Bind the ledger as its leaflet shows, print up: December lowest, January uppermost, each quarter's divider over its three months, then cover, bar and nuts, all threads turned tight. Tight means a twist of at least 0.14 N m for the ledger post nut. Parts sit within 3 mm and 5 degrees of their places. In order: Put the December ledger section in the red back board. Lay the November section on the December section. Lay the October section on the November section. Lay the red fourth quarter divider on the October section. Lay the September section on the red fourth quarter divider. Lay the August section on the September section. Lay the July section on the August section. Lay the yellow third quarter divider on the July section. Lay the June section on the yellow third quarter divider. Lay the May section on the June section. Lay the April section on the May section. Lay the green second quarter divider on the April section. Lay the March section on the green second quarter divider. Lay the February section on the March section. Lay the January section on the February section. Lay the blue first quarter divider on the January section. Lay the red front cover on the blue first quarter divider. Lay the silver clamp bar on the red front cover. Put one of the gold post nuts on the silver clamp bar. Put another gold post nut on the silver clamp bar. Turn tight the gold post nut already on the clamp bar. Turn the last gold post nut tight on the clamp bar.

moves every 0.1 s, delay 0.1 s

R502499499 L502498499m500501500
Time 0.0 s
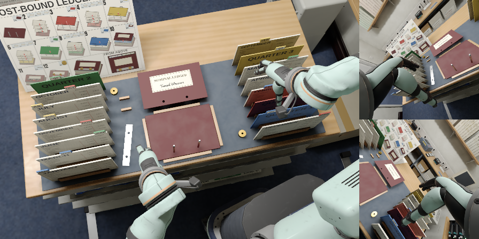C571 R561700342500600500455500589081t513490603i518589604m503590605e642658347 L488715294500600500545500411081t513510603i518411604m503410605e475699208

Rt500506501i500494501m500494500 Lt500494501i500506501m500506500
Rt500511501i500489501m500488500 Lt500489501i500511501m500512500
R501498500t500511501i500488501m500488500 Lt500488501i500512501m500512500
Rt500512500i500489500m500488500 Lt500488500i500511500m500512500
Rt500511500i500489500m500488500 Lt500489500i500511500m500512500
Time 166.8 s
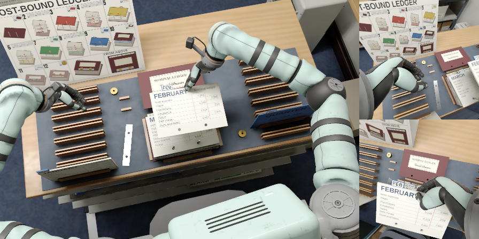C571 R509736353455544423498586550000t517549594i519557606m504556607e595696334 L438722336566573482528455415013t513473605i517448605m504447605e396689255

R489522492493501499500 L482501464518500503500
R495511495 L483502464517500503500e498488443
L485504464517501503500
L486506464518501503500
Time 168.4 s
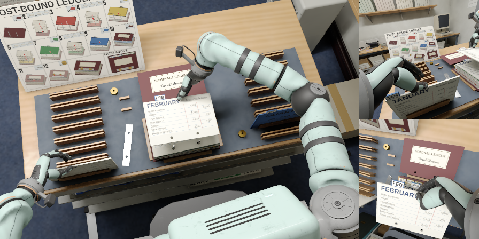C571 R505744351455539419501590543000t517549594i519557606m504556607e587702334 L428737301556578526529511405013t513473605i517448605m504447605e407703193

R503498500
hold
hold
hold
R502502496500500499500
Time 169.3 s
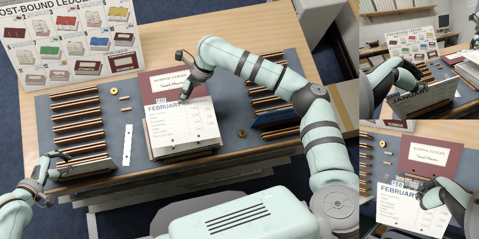C571 R506747349457541420505590544000t517549594i519557606m504556607e588702334 L428736300556578526529511405013t513473605i517448605m504447605e407703193

R502503496
R501501498500500499500
hold
hold
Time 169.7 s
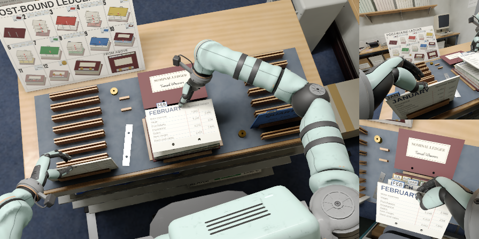C571 R506749347459544420508589545000t517549594i519557606m504556607e587702334 L428737301556578526529511405013t513473605i517448605m504447605e407703193

hold
R502498499500499500500
hold
R501501499
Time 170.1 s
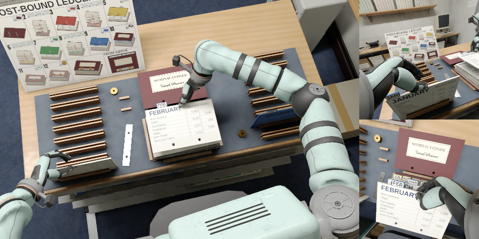C571 R506749347460544420508589545000t517549594i519557606m504556607e587702334 L428737301556578526529511405013t513473605i517448605m504447605e407703193

R501503499 L501500499
R501503499 L501507499
R501504499 L501514499
R502504499 L502515499
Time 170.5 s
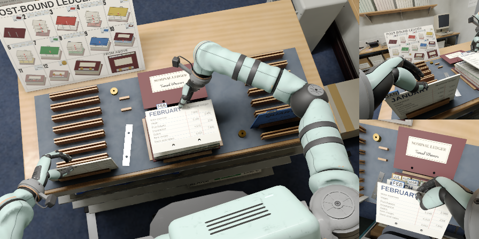C571 R506751347460544420508589545000t517549594i519557606m504556607e587703333 L428739301556578527529511405013t513473605i517448605m504447605e408704193

R502504499 L502512498
R501504499 L502509497
R501505499501500499500 L502507497
R501506498504500499500 L501505497
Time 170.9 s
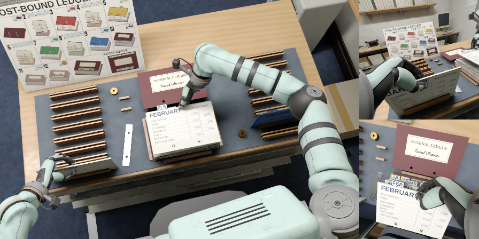C571 R506753347460544420508589545000t517549594i519557606m504556607e586704333 L429745300556578527529511405013t513473605i517448605m504447605e409707193

R501506498507500500500e504507496 L501503497
R501503498 L502501497
L502499498
hold
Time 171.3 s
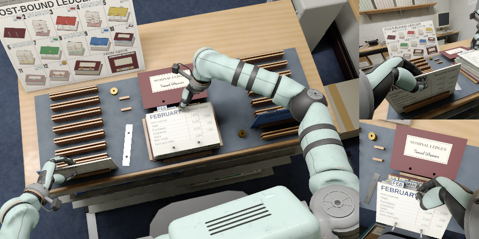C571 R506756346460550423509586551000t517549594i519557606m504556607e587706332 L429747299556578527530511405013t513473605i517448605m504447605e410708192

hold
hold
hold
Rt501507494i500495499 L503498499
Ri500496499
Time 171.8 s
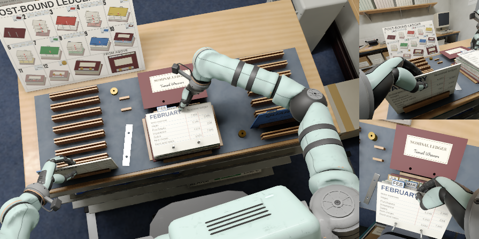C571 R506756346460550423509586551000t517549594i519557606m504556607e587706332 L429747299556578526529511405013t513473605i517448605m504447605e410708192

hold
Ri500497499
Rt501507495
Lt500495500
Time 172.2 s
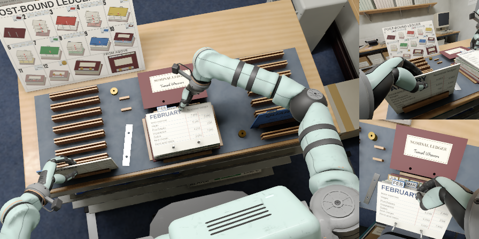C571 R506756346460550423509586551000t517549593i519558606m504555606e587706332 L429747299556578526529511405013t513473605i517448605m504447605e410708192

Lt502485495
Lt502484494
Lt503484493
Lt503485491
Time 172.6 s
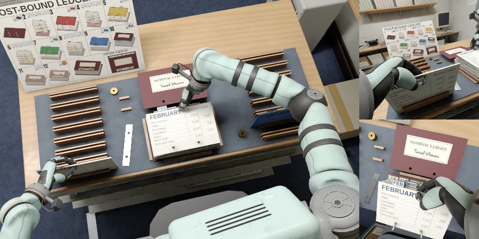C571 R506756346460550423509586551000t517549593i519558606m504555606e587706332 L429747299556578526529511405001t514461601i517447605m504447605e410708192

Lt503485491i501502500m500502500
Lt503486491i501504500m499504500
Lt503486490m499506499
Li500506499m500507498
Li499508498m501508497
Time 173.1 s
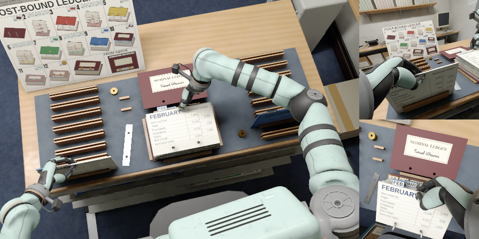C571 R506756346460550423509586551000t517549593i519558606m504555606e587706332 L429747299556578527529511405000t515456598i519445606m503445607e410708192

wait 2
Rt499489505i499494499m499495498
Rt499488505m499493497
Rt499488505m499492497
Rt499488504i499496499m499492496
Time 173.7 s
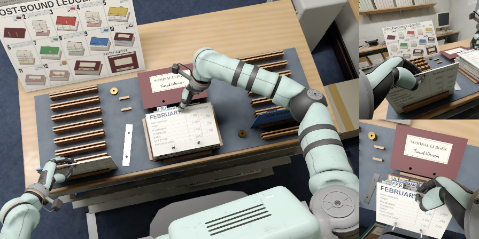C571 R506756346460550423509586551000t516542596i518554606m504553605e587706332 L429747299556578527529511405000t515456598i518446606m503446606e410709192

Rt498491503m499495498
Rt498496502m500499500
Rt499502500m501504502
Rt500505499m501508503
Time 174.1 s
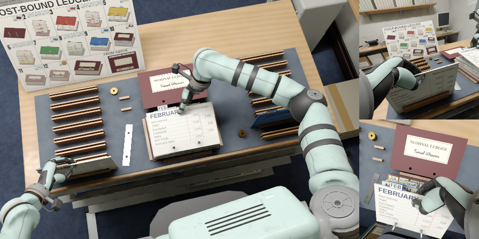C571 R506756346460550423509586551006t514530601i517550605m502547603e587706332 L429747299556578527529511405000t515456598i518446606m503446606e410709192

Rt501505499m501508503
Rt501504499
Rm500499499
Rm500496498
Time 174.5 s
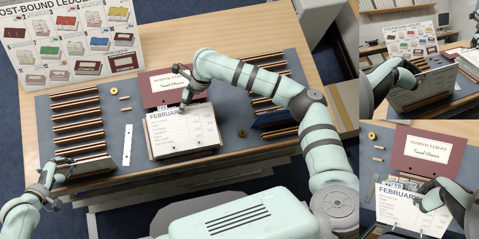C571 R506756346460550423509586551005t515536599i517551605m504556607e587706332 L429747299556578527529511405000t515456598i518446606m503446606e410709192

hold
hold
R501499500
hold
hold
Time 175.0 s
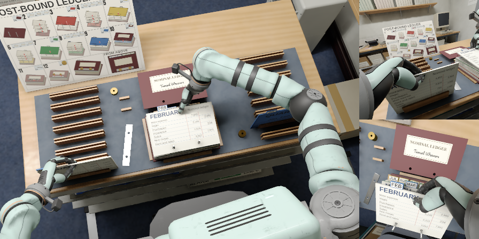C571 R506756347460550423509586551002t515536599i517551605m504552605e587706332 L429747299556578527529511405000t515456598i518446606m503446606e410709192

R501500500505500498500t498491504i501502500 L502495498501500500500
R502501501509500496500t498492504i500499500 L503492497502500500500
R503500504512500494500t499498502i500495499m500498499 L502487496505501501500
R503499507515500492500t500508498i500492497m500496498 L503481498507501501500
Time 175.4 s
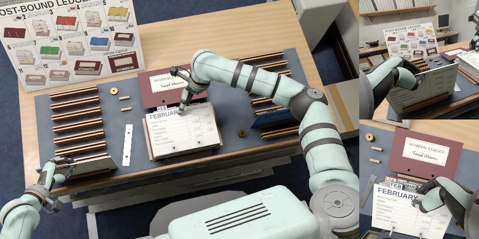C571 R506757347462558428512580558009t514530603i518551605m504551605e588705332 L430745299556578529529514405000t516456598i518446606m503446606e411708191

R503499509514500492500t499496502i500502501m500501501 L508474503504500501500
R504498510512500494500i500505501 L514469509499500500500e487488512
R509489508511500498500t499493502i500505501 L522471517491500498500e475480530
R515480507509500501500t500497500i500502500m500501500 L528476522484500497500m500501499
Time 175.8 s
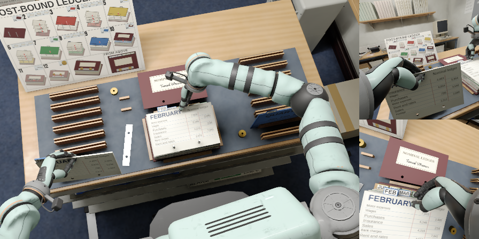C571 R508757352469575442519565573012t513528604i518552605m504552605e586701334 L434734302556577530529516406000t516455597i518445606m503447606e409706192

R521471516502500504500t500499500 L533480524482500496500
R526466526494500506500i500499500 L536482524482500496500m500501498e475462563
R527466532489500507500t500501500 L537483523482500496500t501489493m500503498e485478566
R527466534486500507500 L537484523482499496500m500506497e494497568
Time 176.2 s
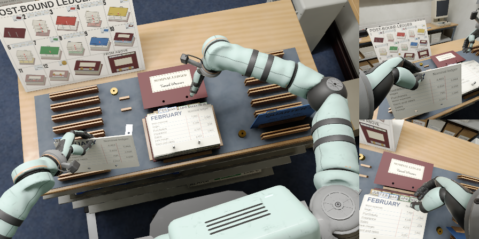C571 R517744361464572441515567573014t512526605i518553605m504553605e595696335 L448726312561579508529488405000t516453596i518445606m503445606e395690216

R527467533485499506500 L538485523482499496500m501507498e501508570
R529469531487499506500 L540486523481500496500e508509573
R535471525492499508500 L541488523481501496500e515506572
R542473517498498508500 L542489524482501496500e521503568
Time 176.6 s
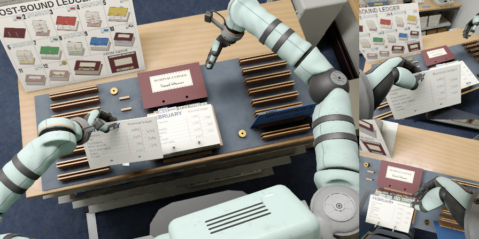C571 R529730376458554427507582557013t512527604i518552605m504553605e594689336 L465721323566574486528459413000t516453596i518444606m504445606e395691247

R548478506506499507500 L542493524483500497500e526501562
R550484496512499507500 L541498523483500497500e530500556
R547489488516499507500 L540505523482500496500e534504550
R542494484517499506500 L538514524482500496500
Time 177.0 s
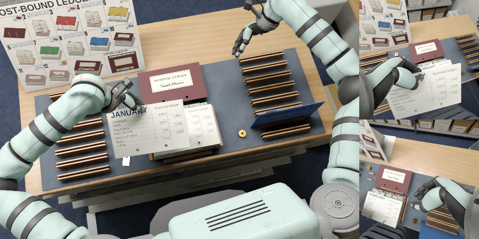C571 R549722379453557433496575566013t512527604i518552605m504553605e610687332 L482719334570563465524434429000t516453596i518444606m504445606e405691275

R537496482518499505500 L533525524484500496500
R533498481518500504500 L528535523486499496500
R530500481517500504500 L523538520487499496500
R530500480517499504500 L519537517489499497500
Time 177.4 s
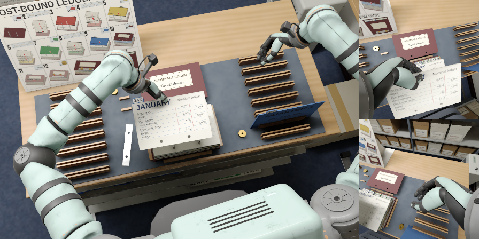C571 R566722372448570451491553585013t512527604i518552605m504553605e634689318 L497732344573548451519417448000t516453596i518444606m504445606e421697293

R530501478518499504500e534501455 L515531512493499498500
R530502478518500504500e529499455 L511522508495499498500
R529502478518500503500 L505511503
R528503477518500503500 L500503500
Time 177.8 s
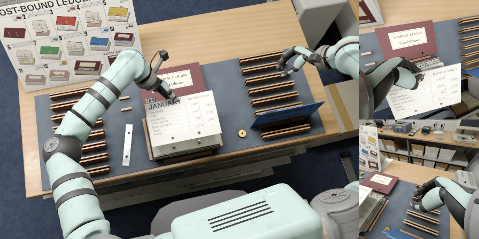C571 R580723365444578472488526596013t512527604i518552605m504553605e650688298 L504744350574539445516410459000t516453596i518444606m504445606e434703299

R526505476517500504500e518495450
R524509475517500504500
R520516473516500504500
R513522471513500503500 L499499499
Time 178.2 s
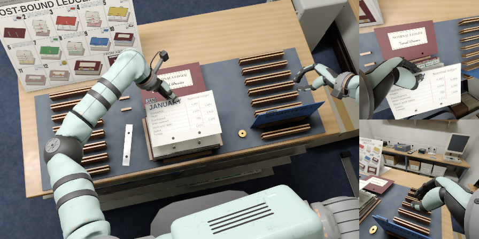C571 R591727355439579494487498599013t512527604i518552605m504553605e659686275 L503744350575539446516411458000t516453596i518444606m504445606e435704299

R503523475507500501500
R494520482
R493512491
R496503497
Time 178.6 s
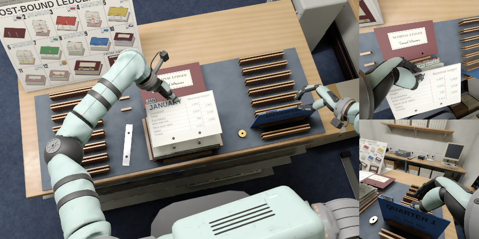C571 R592736346438578501487489599013t512527604i518552605m504553605e660696260 L503744350575539446516411458000t516453596i518444606m504445606e435704299

hold
hold
hold
hold
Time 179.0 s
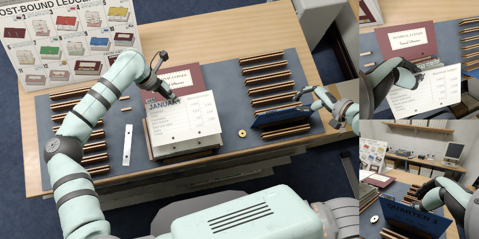C571 R592737346438578501487489599013t512527604i518552605m504553605e660697260 L503744350575539446516411458000t516453596i518444606m504445606e435704299

R498498498 L498498498
R497498498 L497498498
R498498498
L499499499
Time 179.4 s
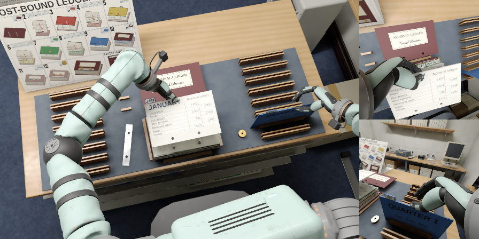C571 R591736346438578501487489599013t512527604i518552605m504553605e660697260 L503744350575539446516411458000t516453596i518444606m504445606e435704299

hold
hold
L500503493499499503500
L501508488499499506500
L500507489499499505500
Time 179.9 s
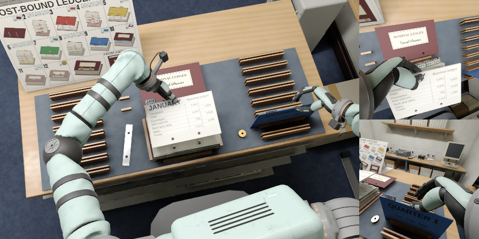C571 R591736346438578501487489599013t512527604i518552605m504553605e660697260 L503745349574540446518411459000t516453596i518444606m504445606e434704299

L500504492499499503500
hold
L499500498500500501500
L499499499
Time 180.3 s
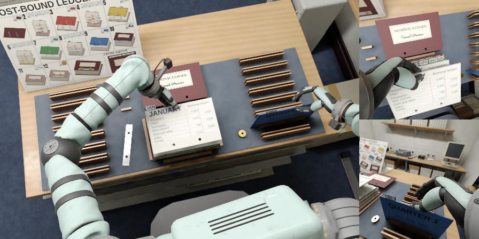C571 R591736346438578501487489599013t512527604i518552605m504553605e660697260 L504748346573544447524412460000t516453596i518444606m504445606e434704298

hold
hold
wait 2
L499500499
R499500499 L499502499
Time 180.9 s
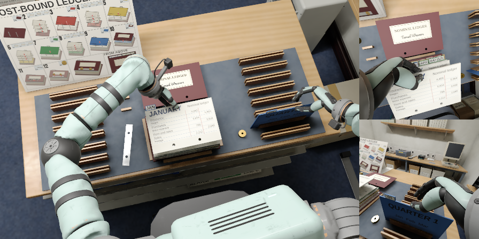C571 R591736346438578501487489599013t512527604i518552605m504553605e660697260 L503748346572544447524412460000t516453596i518444606m504445606e434704298

R499507499 L499504498
R499514498 L499504498
R499514498 L499504499
R500512497 L499504499
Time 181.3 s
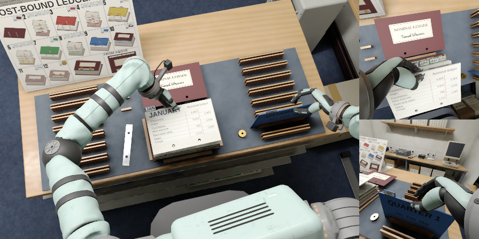C571 R591741346438578501487489599013t512527604i518552605m504553605e659699260 L503751346572544447524412460000t516453596i518444606m504445606e434705298

R500509497 L500504499500501501500
R499507497 L500505499
R499505496 L500506498502500502500
R500503496 L499506498504500503500e500507497
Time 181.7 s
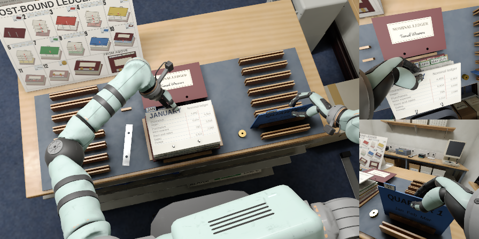C571 R591746345438578501487489599013t512527604i518552605m504553605e658703259 L504753346571545446525412460000t516453596i518444606m504445606e435706298

L499503498e500506498
R499499498
hold
hold
hold
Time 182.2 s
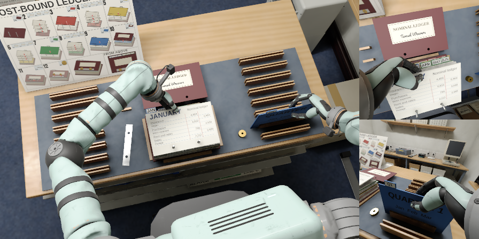C571 R592747344438578501487489599013t512527604i518552605m504553605e658703258 L504755346570548448527414457000t516453596i518444606m504445606e435708297

hold
Rt501511498
Rt502516494
Rt503516494
Rt503515492
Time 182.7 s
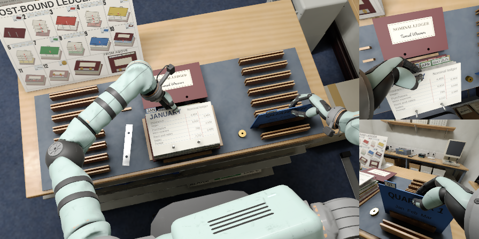C571 R592747344438578501487489599002t514538601i518552605m504553605e658703258 L504755346570548448527414457000t516453596i518444606m504445606e435708297

Rt503514491
Rt503514491i500498500m500498500
Rt503514490i500496499m500496499
Ri500493498m500494498
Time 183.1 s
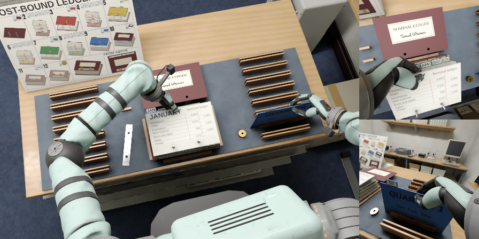C571 R592747344438578501487489599000t515545598i518555606m503555606e658703258 L504755346570548448527414457000t516453596i518444606m504445606e435708297

Ri500492498m500493498
Ri499492498m500492497
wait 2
Lt499509503i500497500m499504499
Lt500509503m499506499
Lt501510503m499507497
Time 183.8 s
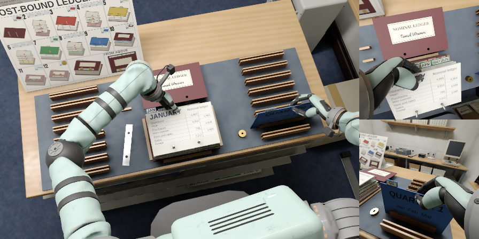C571 R592747344438578501487489599000t516545597i517554606m503554606e658704258 L504755346570548448527414457000t516457597i518444606m503446606e435708297

Lt501511503m499507497
Lt500510502m500505497
Lt497509501m501501499
Lt498502500m501496501
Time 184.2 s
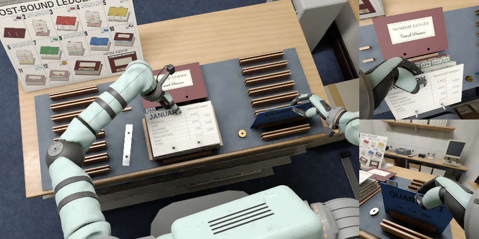C571 R592747344438578501487489599000t516545597i517554606m503554606e658704258 L504755346570548448527414457010t516469601i518442606m503453603e435708297

Lt499497499m501492503
Lt500495499m502492503
Lm502493502
Lm501497502
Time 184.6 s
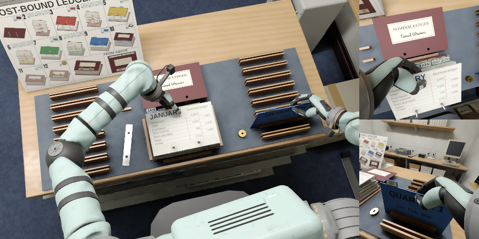C571 R592747344438578501487489599000t516545597i517554606m503554606e658704258 L504755346570548448527414457012t515468600i518442606m504445606e435708297

Lm499500501
Lt498507504i499506499m498502499
R499496498501500500500 L499500500503500504500t498508504i499507498m499504498
R499492496502500501500 L498501501506500508500t499501502i499509498m500505498
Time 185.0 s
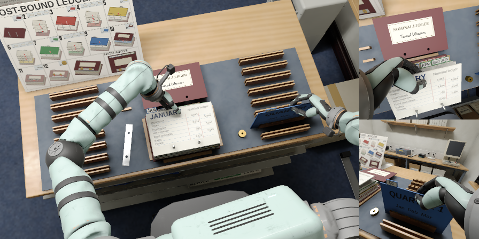C571 R592747344438578501487489599000t516545597i517554606m503554606e658704258 L504755346570549448528414456013t514470602i518444606m504446606e435708297

R500486496505500501500 L497500503509500511500t500492498i500509497m500505498
R498481497507500501500 L496499504511500512500t501488496i500509497m500504498
R491474500 L494499506510500512500t499504501i500497501m500498500
R483469503499500500500 L491498509508499511500t499507503i500495502m500497501
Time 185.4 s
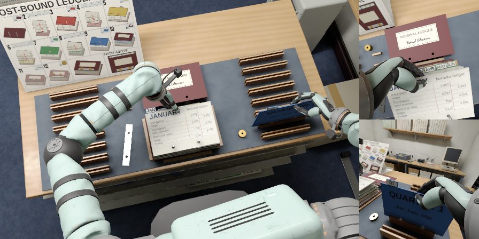C571 R591740344436577507488481597000t516545597i517554606m503554606e658703255 L502757348560567456542427446003t514467602i518452604m504451604e435705299

R474472506491500499500 L484492510505499507500t499508503i500495502
R467478508484500498500m501500500e502475547 L477488510501497501500t500503501i500498501m500499501
R463482507482500496500e497475554 L471491512497492497500
R461485504481500496500e491481555 L467497513495487496500i500501499
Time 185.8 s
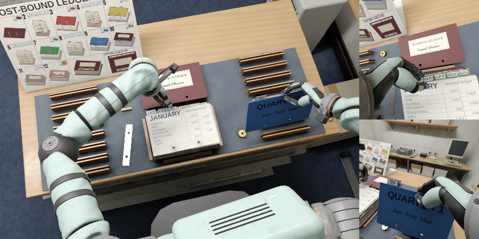C571 R579730346439579494487498599000t517547596i517555606m504554606e660695269 L494754353556573462549433445015t513474605i517447606m504447605e433701299

R461487502481500497500m500497499e484494554 L468501512495484496500t500499500
R460488501482500497500t501509494m500494498 L472502512495483495500
R459490500482500497500m500492497 L474504511495483495500
R459491500481500496500 L474505511495484495500
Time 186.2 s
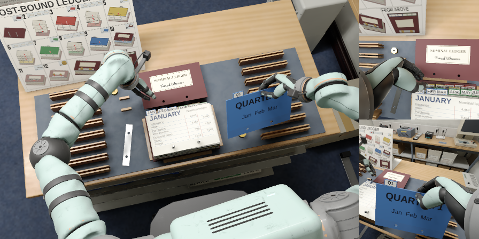C571 R561725347443577472489527596000t516548595i517555606m504554606e653691292 L481755359570565471555425464014t513474605i517448605m504447606e429700297

R458492500481500496500 L474506511495484495500
R457493500482499496500 L474506511495484495500
R457495501483499496500m500497499 L475505511496484496500
R457498501483500497500m500496498 L477505510496485496500
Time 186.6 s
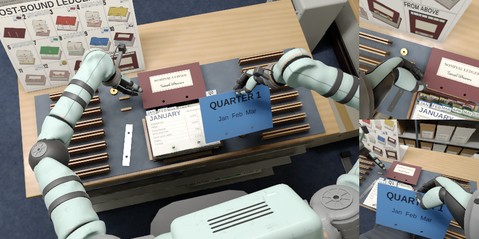C571 R543723346449569449491554584000t516547596i517555606m504554606e637692314 L470758365580558485555418484013t513473605i517448605m504447606e428701296

R457503501482501497500m500495498 L481504507496487497500
R458509503482501496500m500493497e451507528 L486502505497490498500
R458518505483500496500m500492497 L493500502499495499500
R459526506484500496500
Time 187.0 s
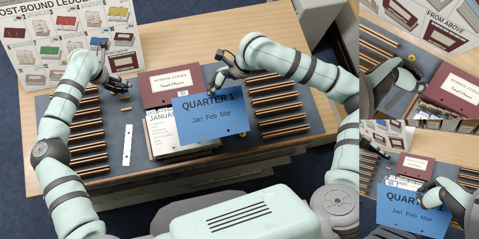C571 R524726347453556431496576565000t516547595i517555606m503554606e616693329 L462759369585553497553415498013t513473605i517448605m504447606e429702296

R464531507487501496500
R471533507489501497500
R478527505492501498500
R485520504495501499500
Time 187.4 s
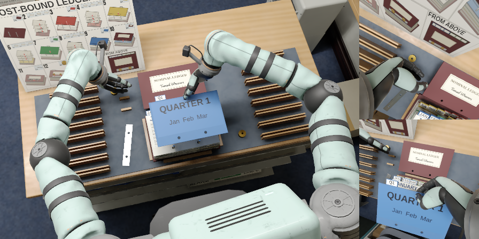C571 R508740350457543421501588547000t516547596i517555606m503554606e594699334 L462760369585553497553415498013t513473605i517448605m504447606e429702296

R493510502498501500500
R499502500500501500500
hold
L501498499
